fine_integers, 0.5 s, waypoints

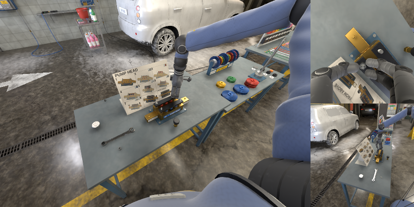R 727 -336 104, 0 0 -100, -87 49 0, 14, tips 0 -19 159, 15 18 161, -15 18 160. Base. Head -15 46. Camera 134 -28 695, 67 -18 -72, -26 -97 0
72664,-33598,10387,-15893,27094,36,1432,0,-1899,15868,1517,1788,16053,-1517,1779,16022,0,0,0,-2608,8054

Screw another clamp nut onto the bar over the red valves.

72625,-33429,10433,-26789,16330,-47,1434,0,-1928,15899,1517,1800,16045,-1517,1790,16015,-6,-5,4,-2612,8048
